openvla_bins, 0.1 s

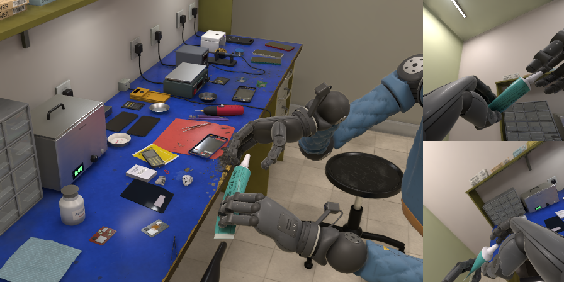R 78 35 994, -44 72 -53, -87 -21 44, 51, tips 17 13 124, 27 80 125, 6 81 125, -16 81 121. L 35 132 937, -82 6 58, 49 60 64, 8, tips 17 -33 124, 25 -60 125, 6 -56 124, -13 -52 121. Camera 1616, 3 -88 -48

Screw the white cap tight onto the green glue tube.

129 126 130 128 128 128 136 128 128 128 128 128 128 128 128 128 128 128 128 128 128 128 128 128 128 0 128 128 128 128 128 128 128 128 128 128 128 128
